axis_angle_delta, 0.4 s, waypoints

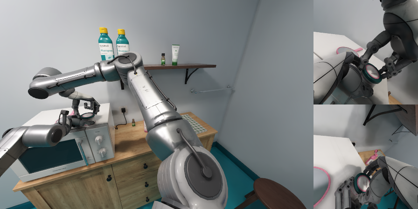R 675 -394 1133, 1 7 -100, -24 -97 -7, 65, tips 12 11 134, 26 91 135, 7 92 135, -11 47 60. L 675 -389 1093, -8 -90 -44, -100 9 0, 56, tips 13 -15 134, 26 -86 135, 7 -87 135, -11 -47 60. Camera 95 -87 1426, 39 -83 -41, -91 -43 0

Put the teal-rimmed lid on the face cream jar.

right position: 0.0 0.0 -0.4; rotation: -0.97 0.25 0.00 5.1; gripper: 4.9; thumb: -0.1 2.0 -0.2; index: -0.2 -1.1 -0.1; middle: 0.0 -1.1 -0.2; ring: 0.0 -0.1 0.0
left position: 0.0 -0.1 -0.3; rotation: 0.99 -0.05 -0.09 0.2; gripper: 4.1; thumb: 0.2 -1.9 -0.2; index: -0.1 1.0 -0.1; middle: 0.0 0.9 -0.2; ring: 0.0 0.1 0.0
